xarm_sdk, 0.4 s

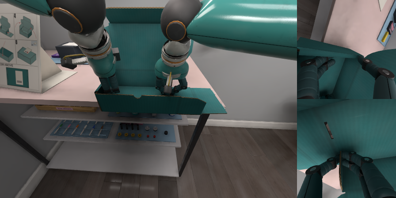R 536 -68 820, 42 -4 -91, 17 98 3, 0, tips 0 -21 144, 12 -6 142, -12 -5 143. L 531 124 869, 60 12 -79, 75 25 61, 54, tips 0 37 145, 12 -32 146, -12 -36 147. Base. Head 0 38. Camera 193 0 1047, 79 0 -62, 0 -100 0
right.set_servo_cartesian([535.7, -67.5, 819.9, 177.8, 24.9, 169.2])
right.set_gripper_position(0)
right.move_thumb(0.0, -21.0, 144.1)
right.move_index(11.5, -5.6, 141.5)
right.move_middle(-11.5, -5.5, 143.4)
left.set_servo_cartesian([531.5, 123.8, 868.7, 142.6, 3.3, 106.0])
left.set_gripper_position(362)
left.move_thumb(0.0, 36.7, 145.2)
left.move_index(11.5, -32.3, 145.6)
left.move_middle(-11.5, -36.0, 146.6)
base.move(0.0, 0.0, 0.0)
head.move(0.0, 38.1)

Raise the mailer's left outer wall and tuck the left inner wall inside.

right.set_servo_cartesian([533.5, -71.7, 802.7, 178.2, 24.2, 169.4])
right.move_thumb(0.0, -10.7, 141.5)
right.move_index(11.5, -9.5, 141.6)
right.move_middle(-11.5, -8.1, 142.1)
left.set_servo_cartesian([533.4, 129.9, 852.1, 142.9, 2.6, 105.8])
left.set_gripper_position(260)
left.move_thumb(0.0, 37.0, 145.2)
left.move_index(11.5, -23.8, 143.9)
left.move_middle(-11.5, -36.2, 146.7)
